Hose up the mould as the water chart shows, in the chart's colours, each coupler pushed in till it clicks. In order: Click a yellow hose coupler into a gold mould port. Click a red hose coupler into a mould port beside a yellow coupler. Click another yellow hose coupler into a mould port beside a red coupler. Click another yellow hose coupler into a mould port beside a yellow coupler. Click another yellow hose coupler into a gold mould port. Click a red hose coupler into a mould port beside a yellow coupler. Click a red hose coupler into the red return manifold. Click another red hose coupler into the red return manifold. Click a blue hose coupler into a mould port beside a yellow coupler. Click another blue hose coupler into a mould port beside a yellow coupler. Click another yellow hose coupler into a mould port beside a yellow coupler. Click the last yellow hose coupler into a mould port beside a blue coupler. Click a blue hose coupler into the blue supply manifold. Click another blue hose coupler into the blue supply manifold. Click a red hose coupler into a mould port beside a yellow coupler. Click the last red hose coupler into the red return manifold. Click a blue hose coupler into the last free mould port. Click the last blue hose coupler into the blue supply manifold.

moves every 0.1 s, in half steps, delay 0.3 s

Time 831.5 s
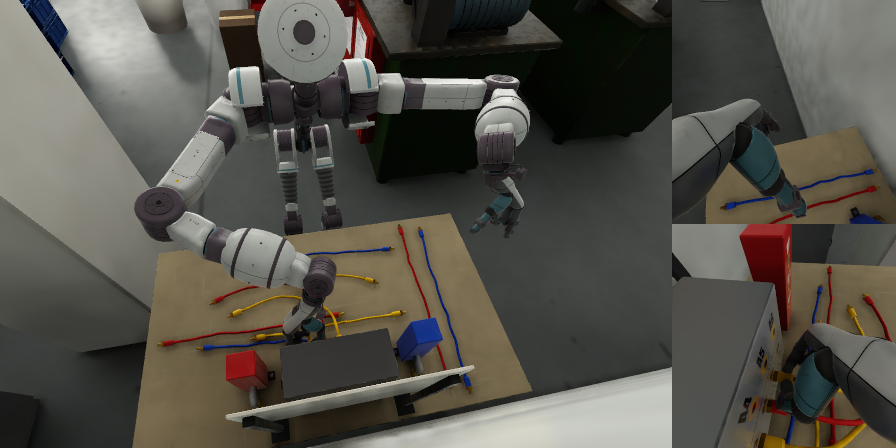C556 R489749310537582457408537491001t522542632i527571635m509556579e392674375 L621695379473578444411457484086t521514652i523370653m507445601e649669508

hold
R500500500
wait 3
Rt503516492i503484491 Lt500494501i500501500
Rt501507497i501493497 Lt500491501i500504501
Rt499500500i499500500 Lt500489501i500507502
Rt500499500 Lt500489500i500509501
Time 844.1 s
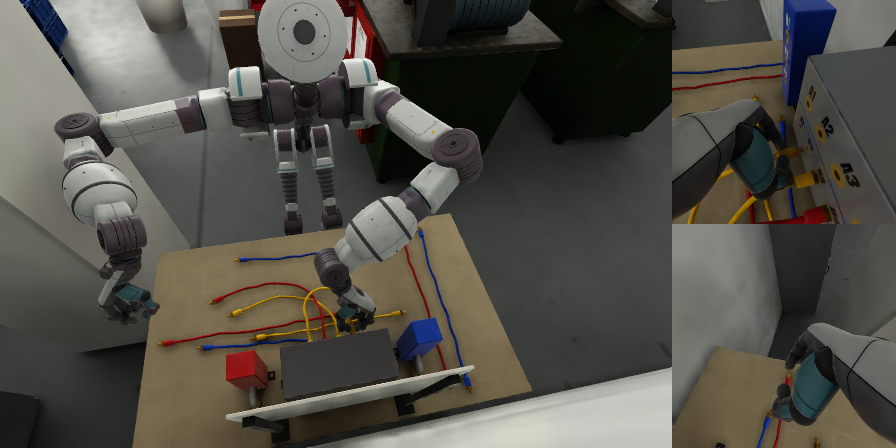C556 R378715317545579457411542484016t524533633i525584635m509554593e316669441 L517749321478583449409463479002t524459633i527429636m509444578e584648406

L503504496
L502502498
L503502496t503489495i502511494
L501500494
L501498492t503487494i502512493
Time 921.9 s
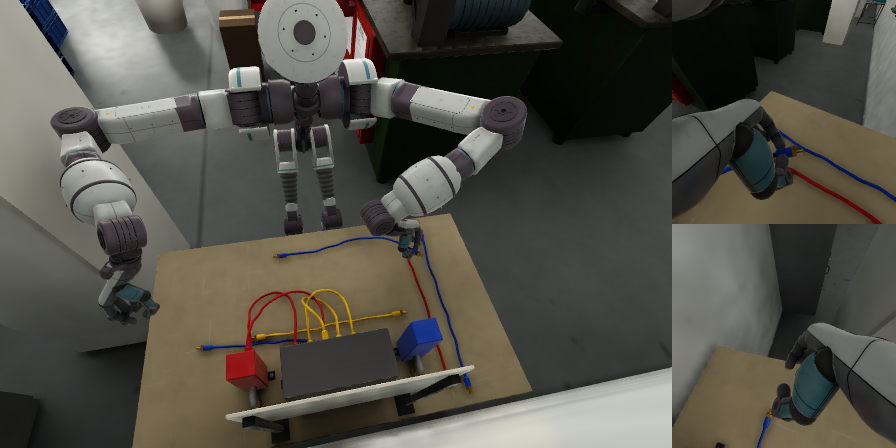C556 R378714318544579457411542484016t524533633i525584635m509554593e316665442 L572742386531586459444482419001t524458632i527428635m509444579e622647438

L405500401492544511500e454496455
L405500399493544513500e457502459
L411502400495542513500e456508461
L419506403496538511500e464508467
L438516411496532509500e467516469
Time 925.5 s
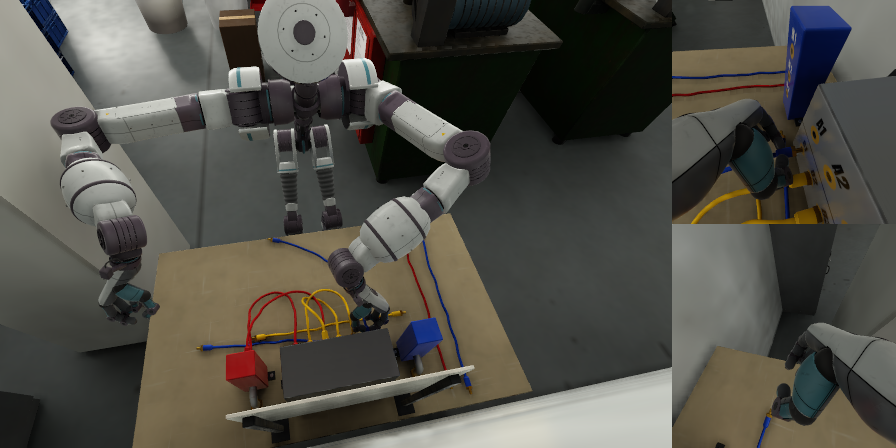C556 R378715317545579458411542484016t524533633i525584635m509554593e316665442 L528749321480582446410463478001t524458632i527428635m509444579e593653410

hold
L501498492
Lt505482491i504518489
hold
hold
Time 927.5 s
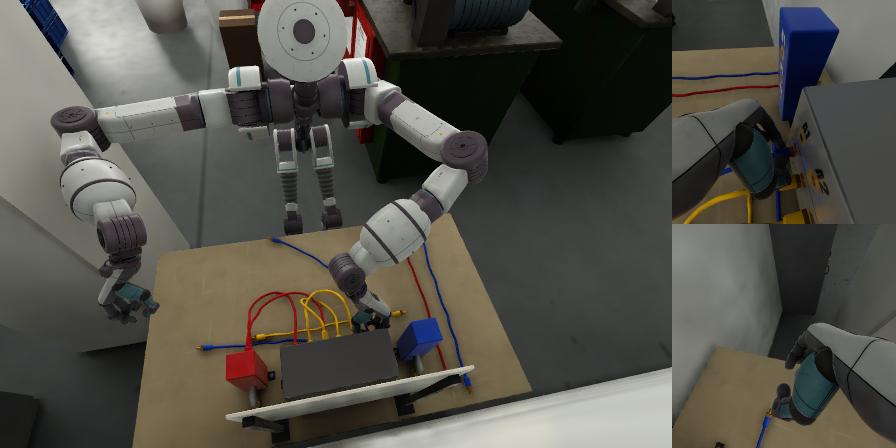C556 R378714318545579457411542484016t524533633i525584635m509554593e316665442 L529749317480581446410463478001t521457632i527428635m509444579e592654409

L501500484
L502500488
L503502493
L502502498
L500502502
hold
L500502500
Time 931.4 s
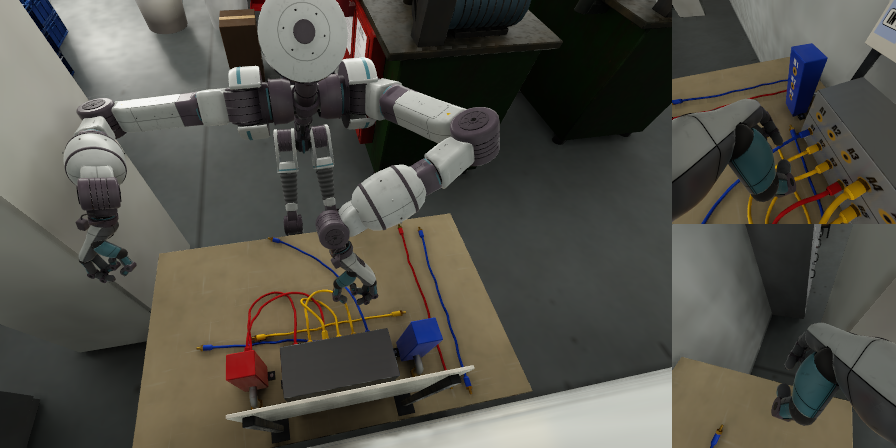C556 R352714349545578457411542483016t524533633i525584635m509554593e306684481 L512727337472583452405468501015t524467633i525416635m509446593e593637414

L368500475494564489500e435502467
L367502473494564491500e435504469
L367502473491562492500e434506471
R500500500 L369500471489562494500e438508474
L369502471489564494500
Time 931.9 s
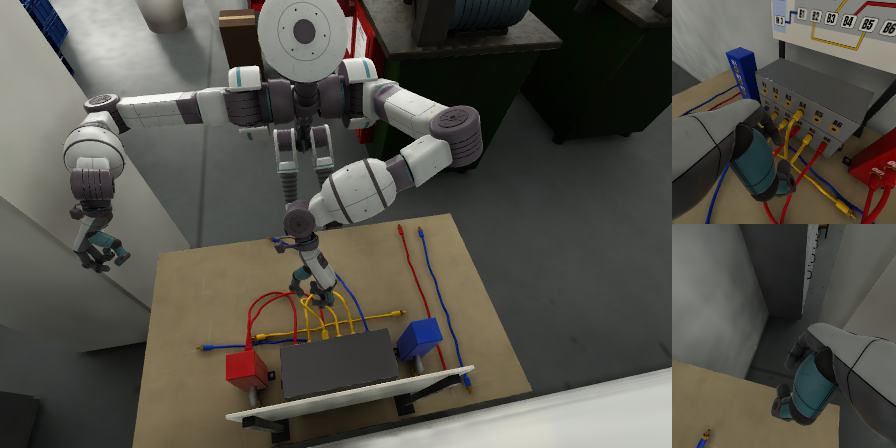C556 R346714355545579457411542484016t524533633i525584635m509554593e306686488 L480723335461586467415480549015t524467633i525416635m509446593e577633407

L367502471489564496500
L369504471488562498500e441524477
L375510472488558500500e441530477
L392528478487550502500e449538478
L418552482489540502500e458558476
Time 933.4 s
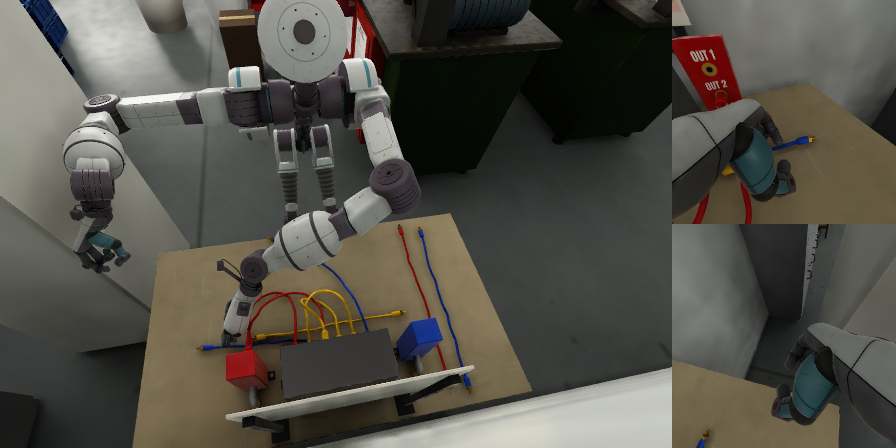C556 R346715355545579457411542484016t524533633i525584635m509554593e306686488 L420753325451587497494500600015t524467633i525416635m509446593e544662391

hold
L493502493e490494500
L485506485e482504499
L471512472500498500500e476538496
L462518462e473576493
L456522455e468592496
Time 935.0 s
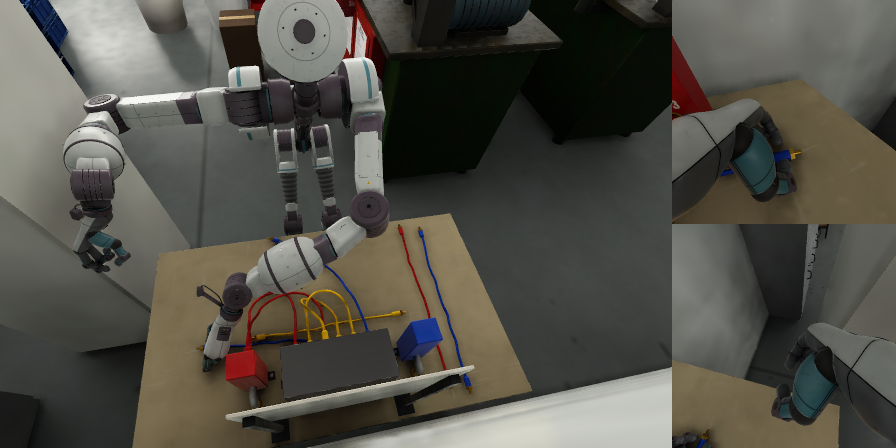C556 R346714355545579457411542484016t524533633i525584635m509554593e306685488 L406765310450587496492500600015t525467632i526417635m509446593e531696392

hold
L500518500t498500502i500500501
L503510505t498497501i500504501e504512501
L505504507t498497501e510514502
L505502505t498497501i500504501e508514501
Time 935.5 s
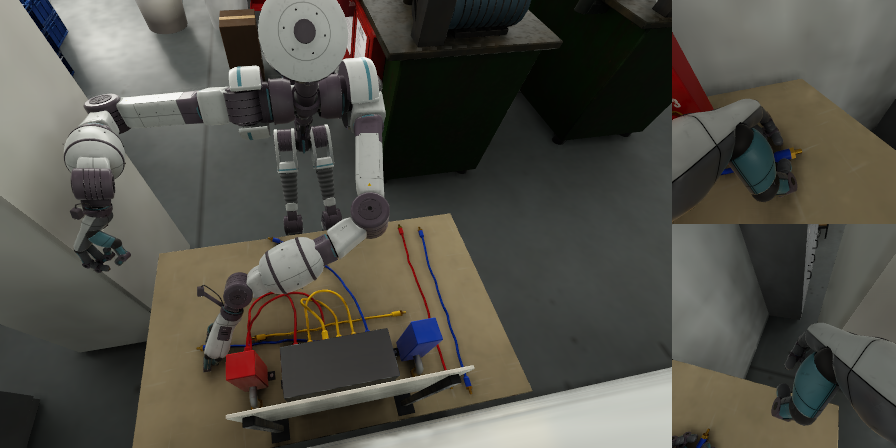C556 R346714355545579457411542484016t524533633i525584635m509554593e306686488 L406765310450587496492500600015t526466632i526417634m509446593e531698392

L504502503i500504501
Li501505500
Lt499498500i501505500
Lt499498500i501505500
Lt499497500i500505500
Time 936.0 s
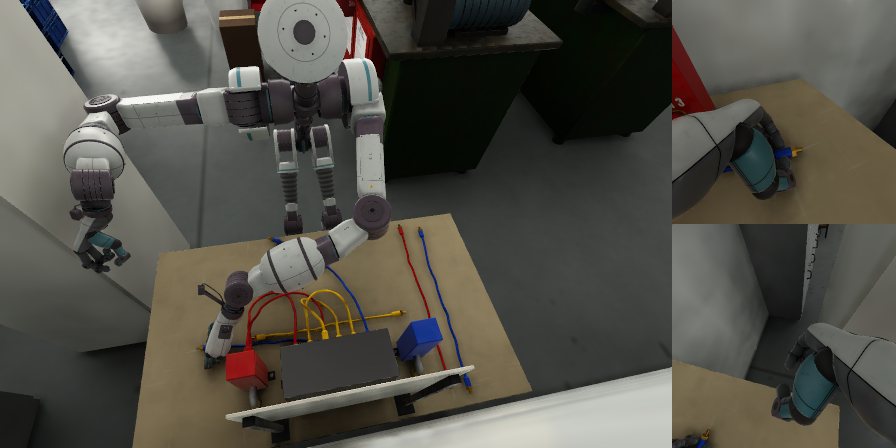C556 R346714355545579457411542484016t524533633i525584635m509554593e306686488 L407765311450587496491500600007t525462633i526423636m509446593e533700392

Lt499498499i500503498
Lt500490495i502509494m500500497
Lt501483491i503515490m500501496
Lt502480491i504518490m500500496
L500494500m500500496e502506502
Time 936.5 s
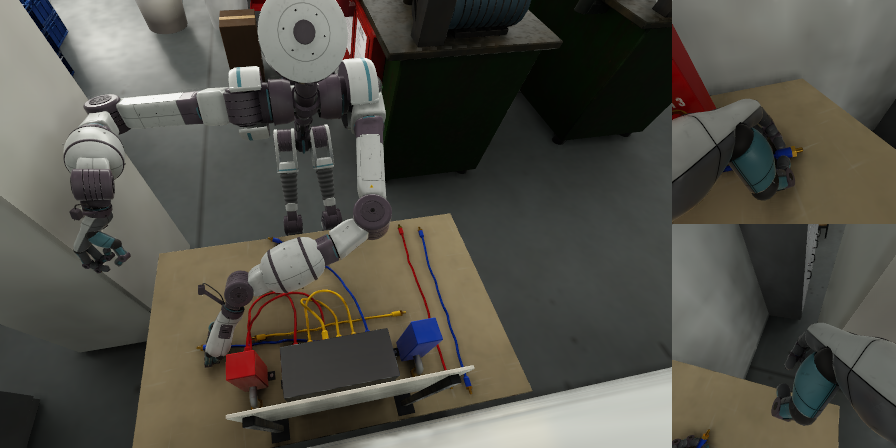C556 R346714355545579457411542484016t524533633i525584635m509554593e306686488 L407765311450587496491500600003t525461633i527428635m509446593e533700393

L498486500m500500496e502508502
L492472500500502500500t502483492i504517491m500500496e498496500
L481458503t501487494i502513493m500500496e491482496
L458444504500504500500t501491496i502509495m500500496
L435444508500508500500t501493497i502508496m500500496
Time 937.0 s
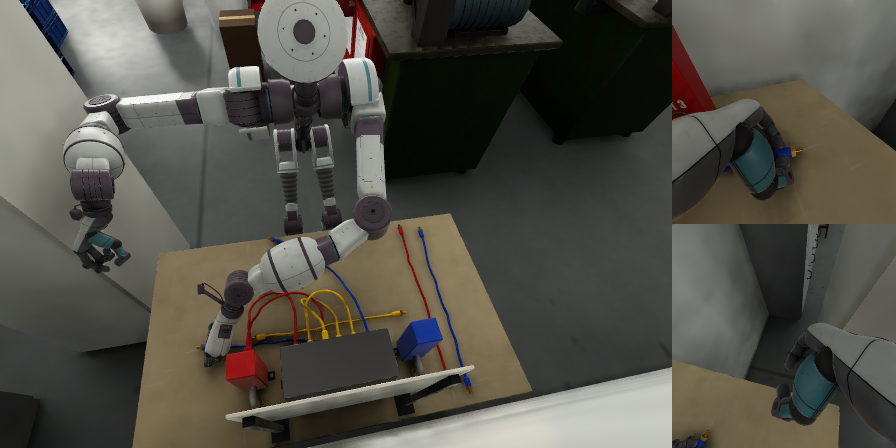C556 R346714355545579457411542484016t524533633i525584635m509554593e306685488 L407764311450587496491500600001t525458632i527429635m509446586e533701393

L406448511500510500500m500500496
L394452510500512500500t501492497m500499497
L398446511500510500500t501491496i501509495m500498498
L419432509498508500500t501489495i501511494
L448408508t502487494i502513493m500499500
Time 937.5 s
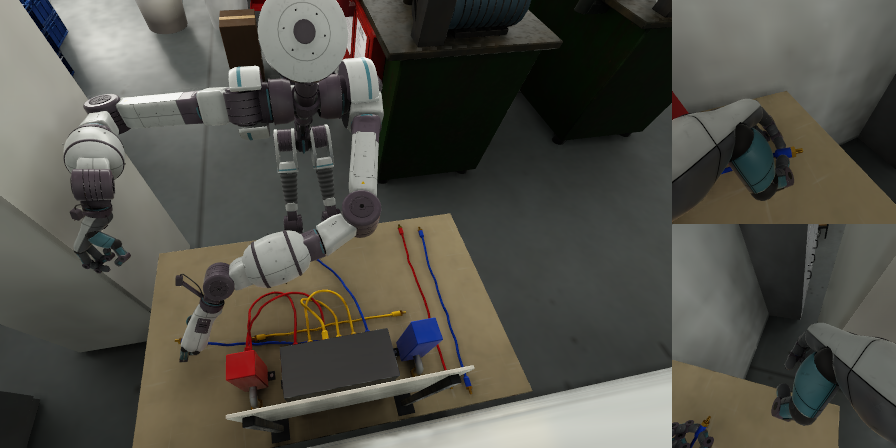C556 R346714355545579457411542484016t524533633i525584635m509554593e306685488 L394752312450587498496500600002t524459632i528429635m509446580e524695392

L470388507500502500500t502490496i502509495e478430498
L485372505t502491497i502509496e491416496
L491368504
L493368505t501492497i501508496
L493366505e491418504
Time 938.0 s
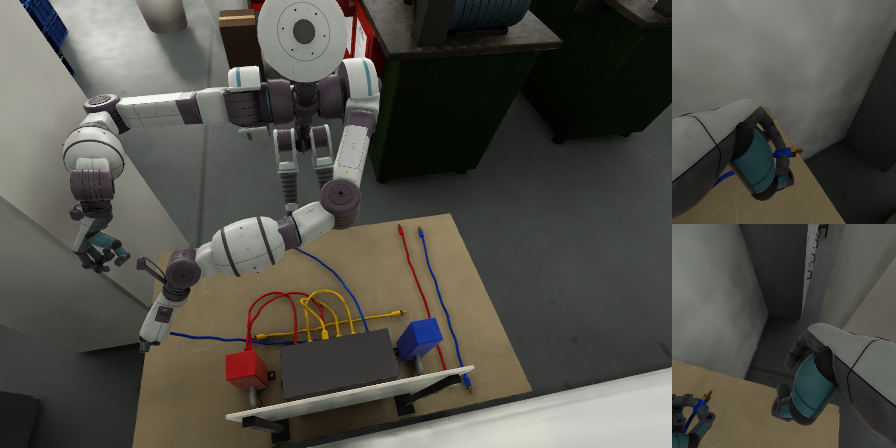C556 R346715355545579457411542484016t524533633i525584635m509554593e306685488 L376729315450587501503500600002t524459632i527429635m509444578e508683392

L495366505504496501500e486404510
Re500504500 L497364507509492504500e487394516
L502366513517484509500e486390520
L506366513524478515500t501491496i502509495e491396525
L509368516529474520500t501489495i502511494e495402528
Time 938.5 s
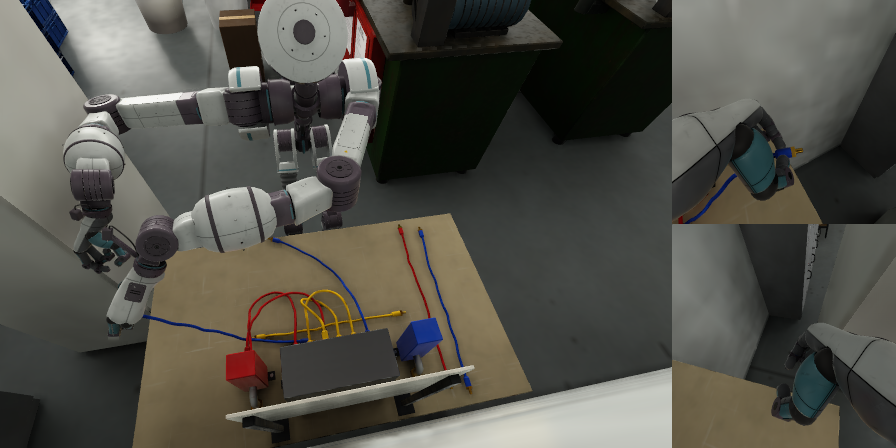C556 R346715355545579457411542484016t524533633i525584635m509554593e306686488 L374698316450587502502499600003t524459633i527429635m509444578e506661393

L511370516532472522500t502487494i503513493e494410529
L511370518532470524500t502485493i503515492e498418530
L510376524532470526500t503483492i503516491e505436525
L511396537526470525500t503481490i502518489
L513424551518470522500e541444518
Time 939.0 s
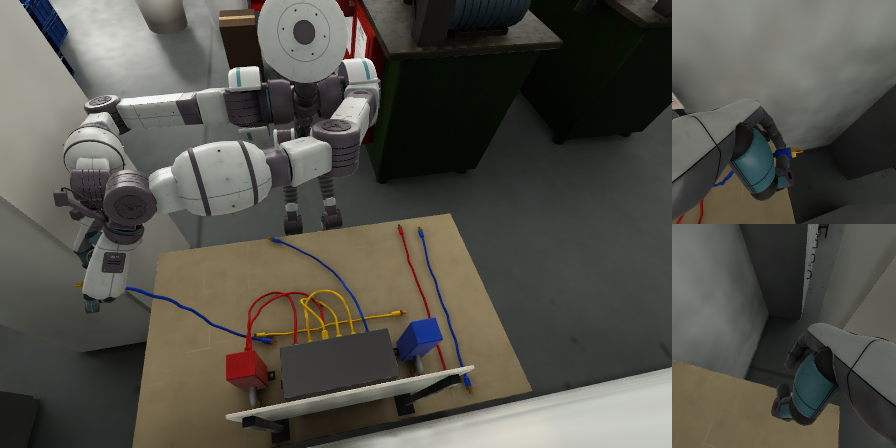C556 R346715355545579457411542484016t524533633i525584635m509554593e306686488 L375664320437577509485477596002t524459632i527429635m509444578e504635399

L517464572509466516500t503481491e557432521
L524500586504462509500
L539530583504462501500
L557548566503464496500
L579562535503466493500e558488503
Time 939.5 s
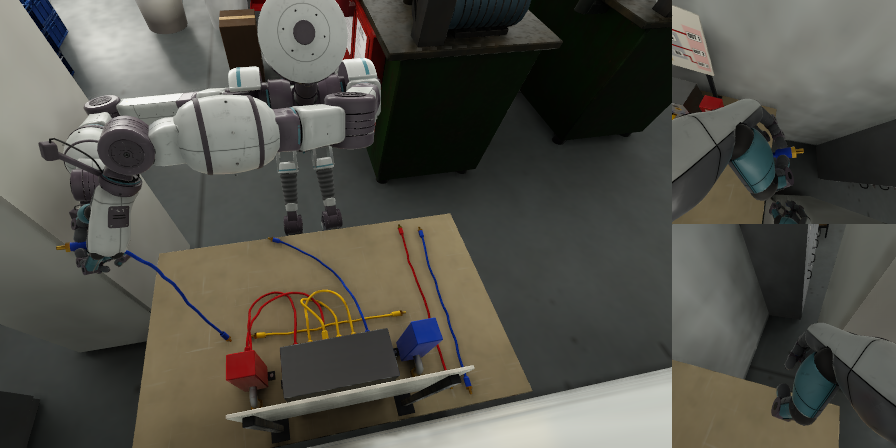C556 R346715355545579457411542484016t524533633i525584635m509554593e306686488 L378640334420560500465453581002t524459633i530430635m509444578e511619404

L597570512503470493500e565510490
L611572497504470491500e568526482
L614572491504470491500e567538478
L614572491506470489500t504481490
L612574491506472489500
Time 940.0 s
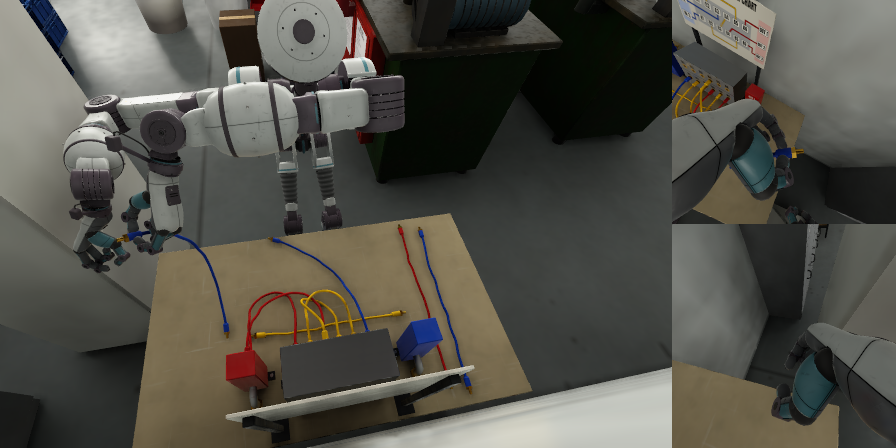C556 R346715355545579457411542484016t524533633i525584635m509554593e306686488 L396654345425562477441453565002t524459633i530430635m509444578e527611407

L612572491506470491500
L612572491506470491500
L614572489506470491500
L614572489508470491500e552514504
L614572491508470491500e550516503
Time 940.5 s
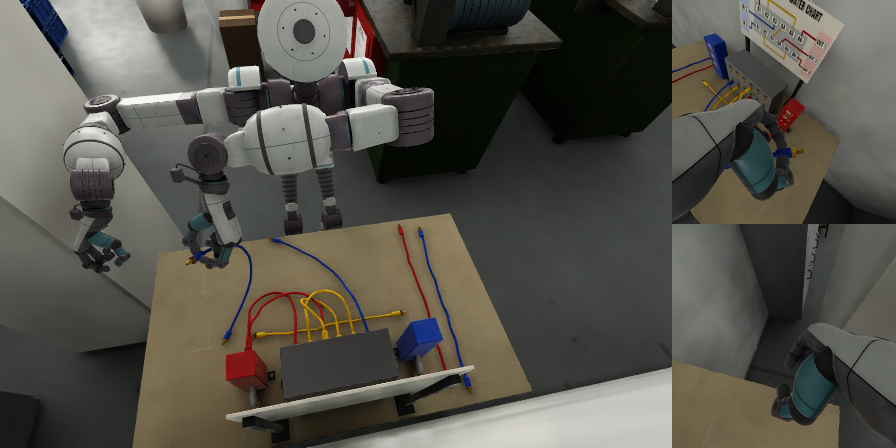C556 R346715355545579457411542484016t524533633i525584635m509554593e306686488 L422670342436567463425455548002t524459633i530430635m509444578e544616405

L612572491508470491500e548518503
L612572489507470493500t505480490i501517490e548520503
L612574489507470493500
L612572489509470494500
L612572491509470494500
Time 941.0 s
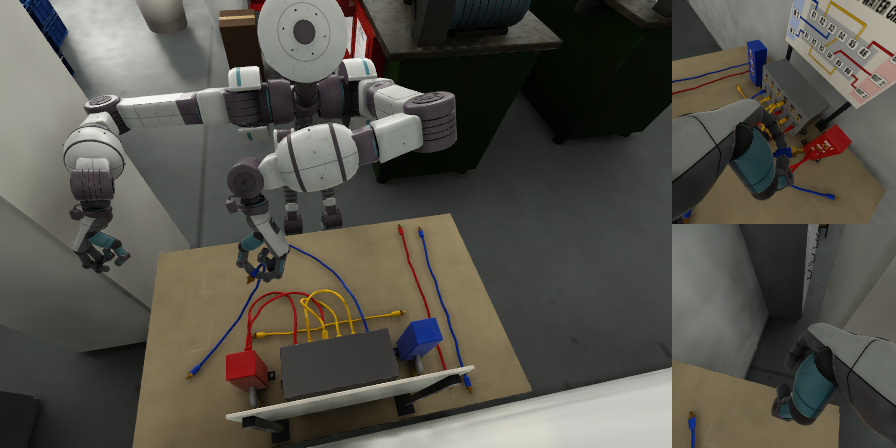C556 R346714355545579457411542484016t524533633i525584635m509554593e306686488 L451688340451573452413457523002t524459633i530430635m509444578e558620406

L612572491509470496500
L610570490507472495500e546528507
L606568488507472495500t503482491i503515491
L597566482507474495500i503516491
L579564472507480497500t503481490i503517490
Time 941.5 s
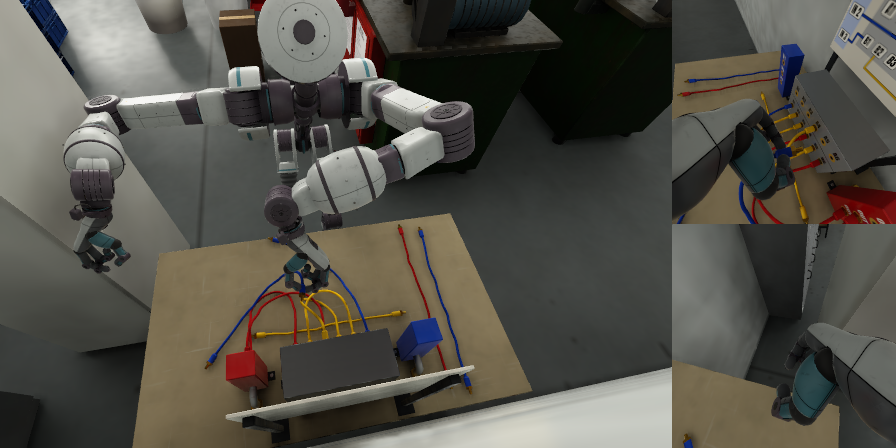C556 R346715355545579457411542484016t524533633i525584635m509554593e306686488 L481707337468578446409460497002t526459633i527429635m509444578e572628407

L558560460504486499500t503482491i500516490
L537550454502492498500t503484492i500514491
L521538451t503483491i501515491
L510524457t503480490i500518489
L504516466i496518488
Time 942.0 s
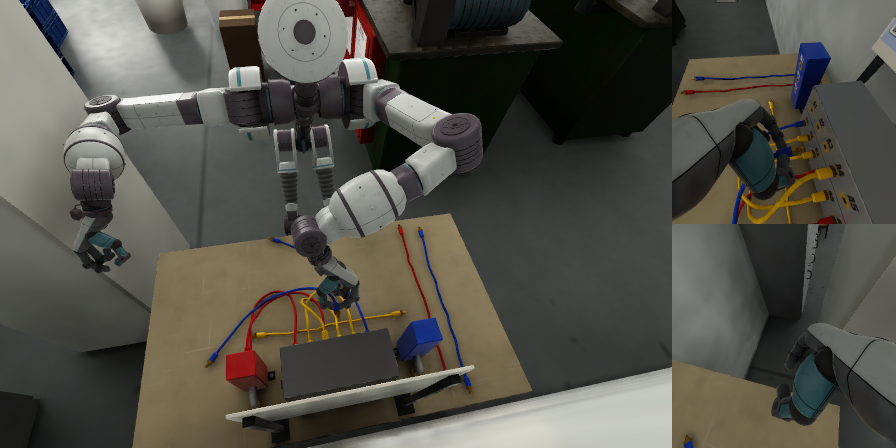C556 R346714355545579457411542484016t524533633i525584635m509554593e306686488 L504724331480582446410462477002t526459633i529429635m509444578e580637407

L502506478500500500500
L503502486i502517490e491498496
Lt503484492i501514492
Lt503488494i500510494m500500498
Lt502492496i500507496m500500499
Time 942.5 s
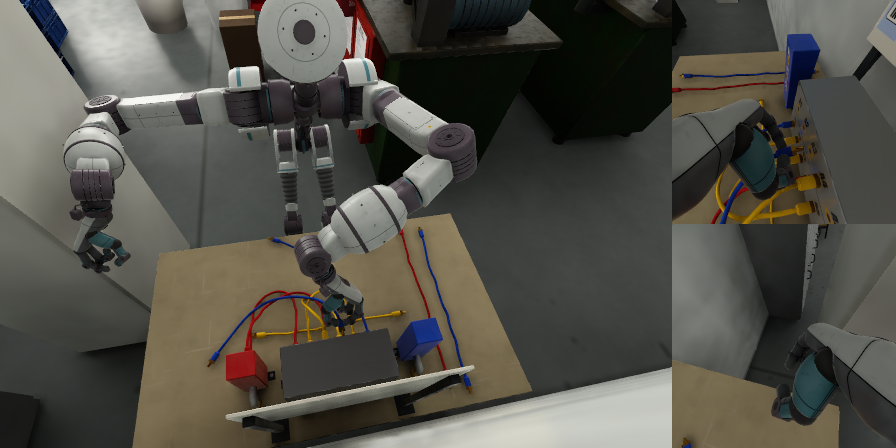C556 R346715355545579457411542484016t524533633i525584635m509554593e306686488 L507731320481582446411463475002t526459633i529429635m509444578e578643404

Li501507497
Lm500500501
hold
L498500500502502500500
L494502497514514503500
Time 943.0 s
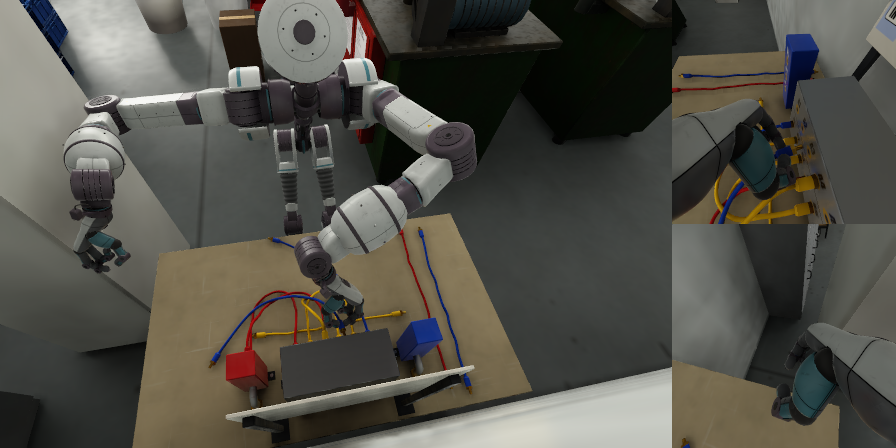C556 R346715355545579457411542484016t524533633i525584635m509554593e306686488 L507731320481582446411463475002t527459633i527428635m509444577e578642404

L493504497526526505500
L494502497522522504500t501491496i502509495
Lt501492497i502508496
Lt500492497
hold
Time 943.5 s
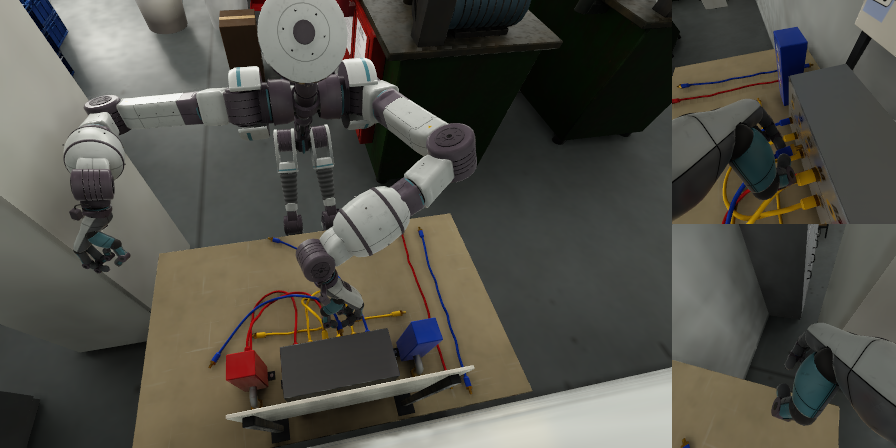C556 R346715355545579457411542484016t524533633i525584635m509554593e306686488 L506731320475586455409464480002t527459632i527428636m509444578e579643404

L500500500
hold
L503498494
L504498491502498500500
L502498488
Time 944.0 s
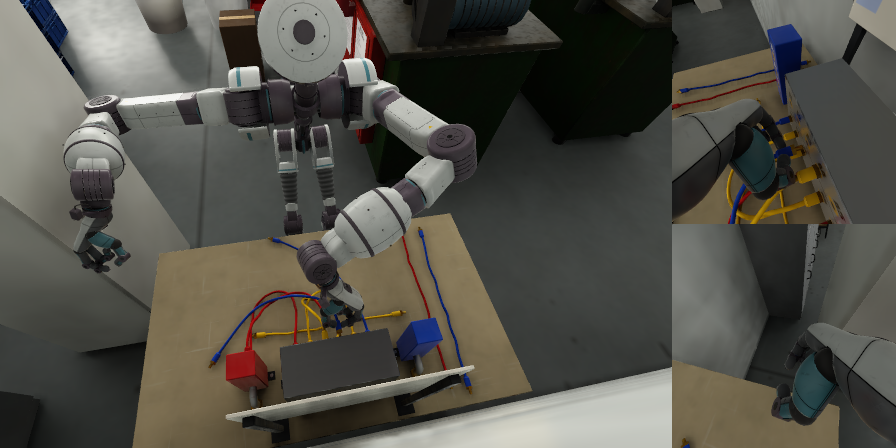C556 R346715355545579457411542484016t524533633i525584635m509554593e306686488 L506732320473588460409464483002t526459633i528428636m509444578e579644404

L500500490
L501500492
L503502496
L503504496t501490496i501511494
L503506494t502488495i502513493
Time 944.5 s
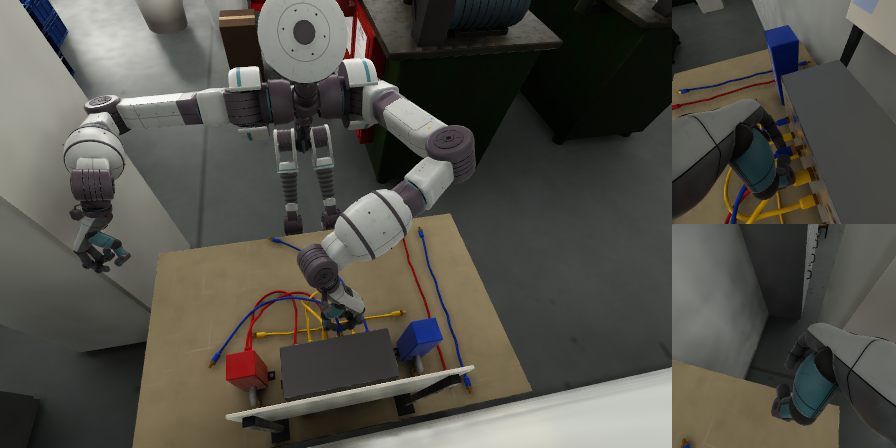C556 R346715355545579457411542484016t524533633i525584635m509554593e306686488 L506731318473588461409464481002t526459633i528428636m509444578e578644404

L501502494t502486494i502514492
L501498492t503484493i503516491
L502496490t503483492i504517490
L502498488t503482491i504518489
hold
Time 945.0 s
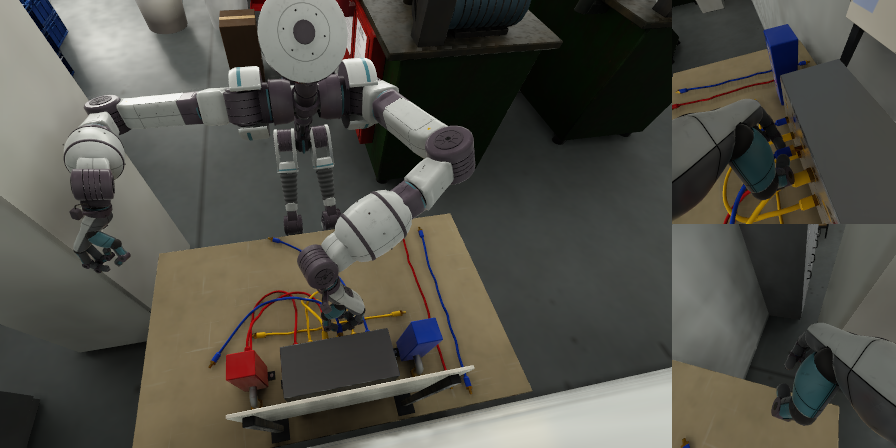C556 R346714355545579457411542484016t524533633i525584635m509554593e306686488 L506732317473588460409464481002t525458632i527429635m509444578e578645404

hold
L500500498
L499500504
L498500512
L497500516t503484492i504517490
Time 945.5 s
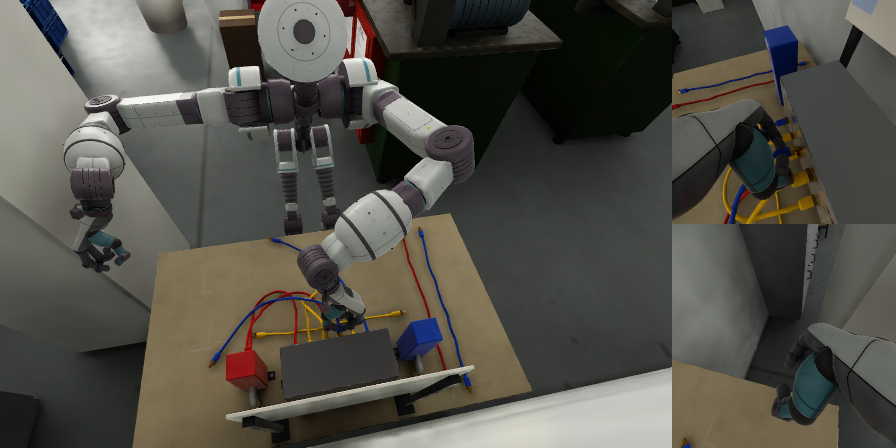C556 R346714355545579457411542484016t524533633i525584635m509554593e306686488 L506731317473588460409464481001t525458632i527429635m509444578e578645403

L497498514t502488495i503513493m500500499
Lt502492497i502509495
Lt501493498i501508496
L500502498t501493497
Lm500500501
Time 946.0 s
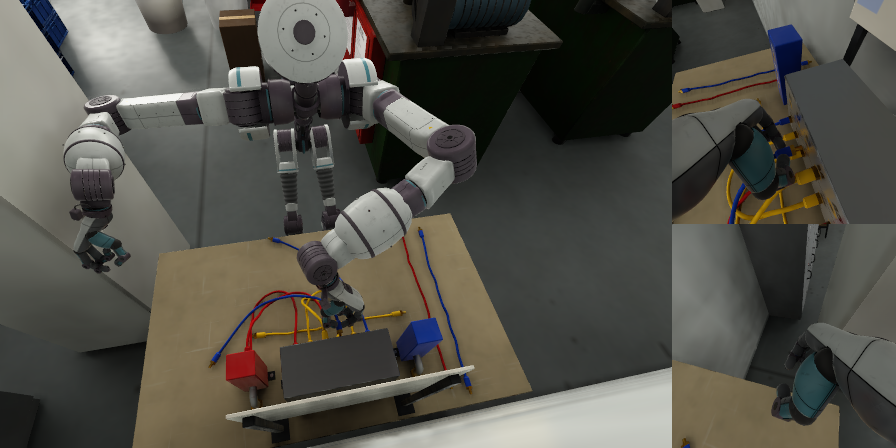C556 R346715355545579457411542484016t524533633i525584635m509554593e306686488 L506731320473588460409464481002t526458632i527429635m509444578e579644404

hold
hold
L503500496498500500500
L503502493496502499500
L504504489
L502502490
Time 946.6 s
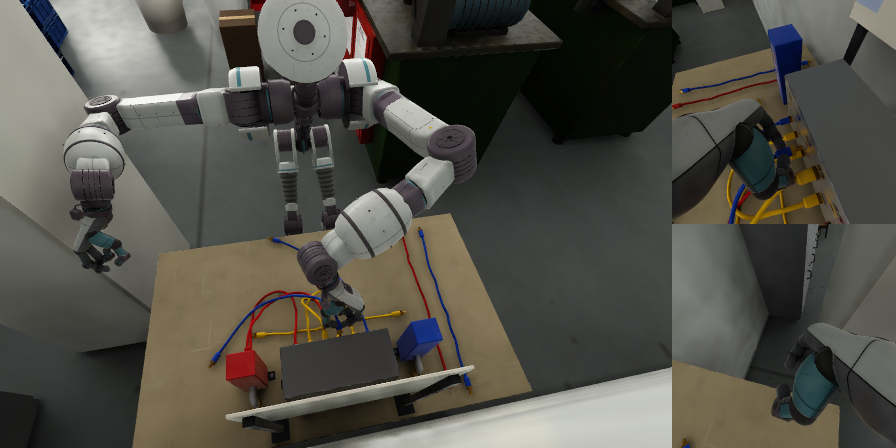C556 R346715355545579457411542484016t524533633i525584635m509554593e306686488 L506731320473588460409464481003t526459633i527429635m509444578e579644404

L501500492
L501502496
L503504496t501491496i502509495
L503504494t501489496i502511494
Lt502487495i503513493
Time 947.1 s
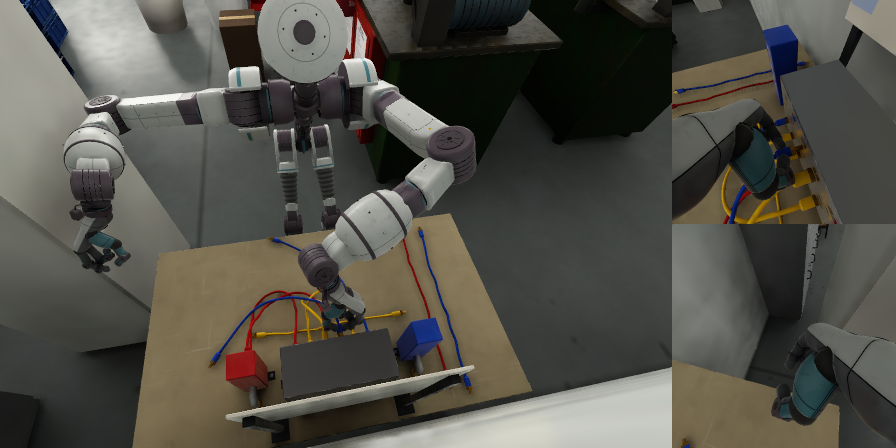C556 R346715355545579457411542484016t524533633i525584635m509554593e306686488 L507732318473587459408464483003t526459633i527429635m509444578e579645404

L501498492t502485493i503515491
L502496490t503483492i503517490
L502496488t503482491i503518489
hold
hold
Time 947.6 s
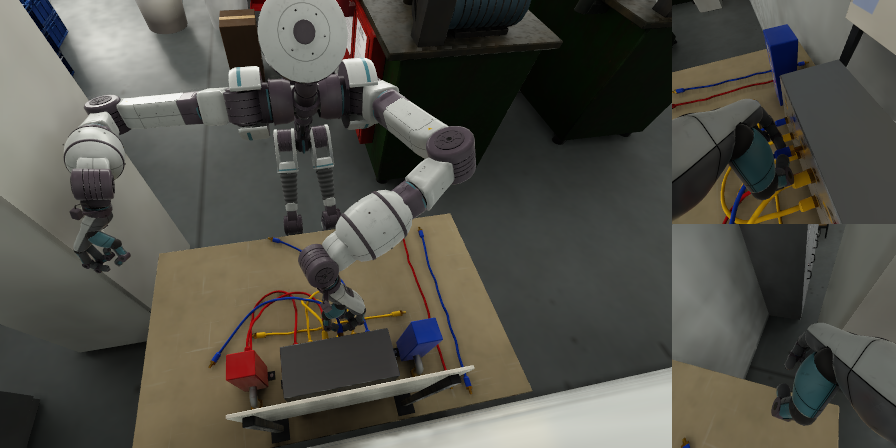C556 R346714355545579457411542484016t524533633i525584635m509554593e306686488 L507732317473587459408464483002t524458632i527429635m509444578e579645404

L500500490
hold
hold
L498498498
L497498504
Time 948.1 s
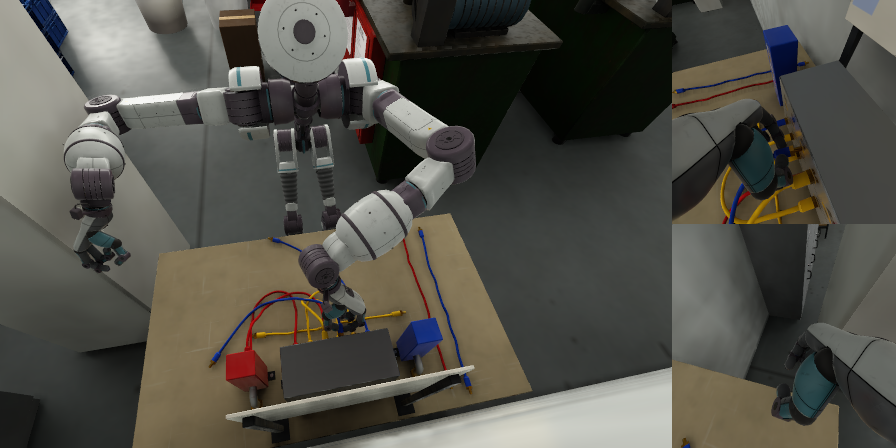C556 R346714355545579457411542484016t524533633i525584635m509554593e306686488 L507732317473587459409464482001t523458632i529428635m509444578e579645404

L498500512500500500500
L497500516t504484492e503488505
L497498514t504488495i500514492m500500499e503490505
L499498506t504492497i500510495
Lt504493498i501508496
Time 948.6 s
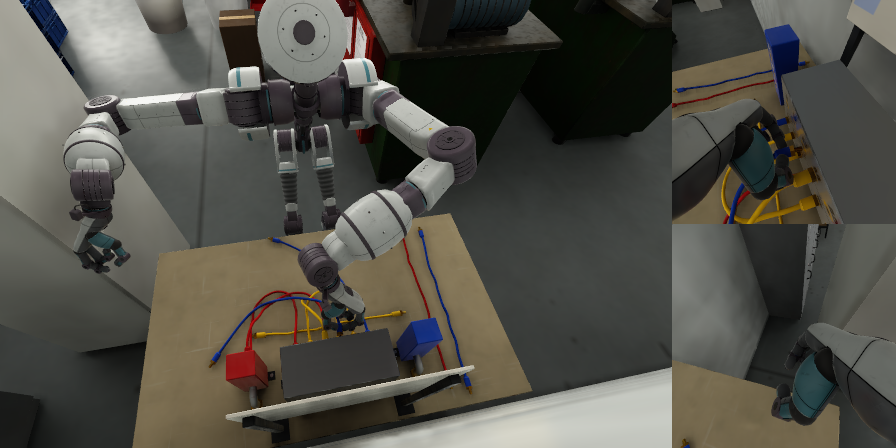C556 R346715355545579457411542484016t524533633i525584635m509554593e306686488 L506732318473587459409463482001t524458632i530429635m509444578e579645404

Lt503492497
Lm500500501
hold
L498496500
L496492497502502500500
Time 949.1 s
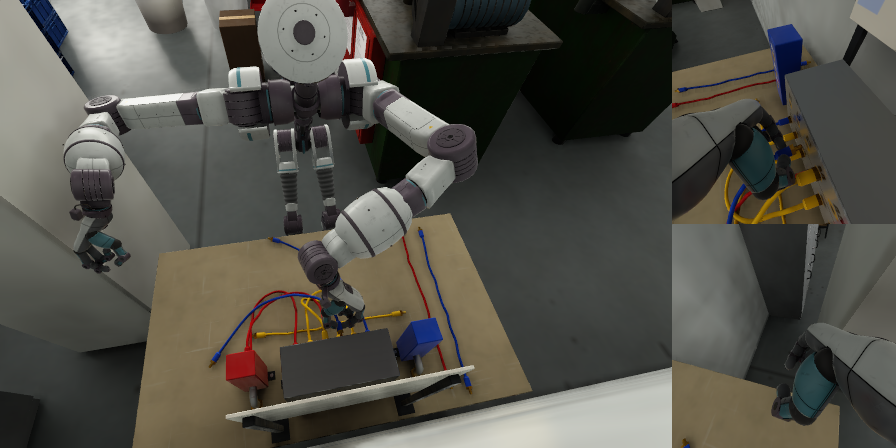C556 R346715355545579457411542484016t524533633i525584635m509554593e306686488 L506732320473587459409463482003t526459633i528429635m509444577e579644404

L497492495504504501500
L499496494
L501498494
L501500492
L501500492
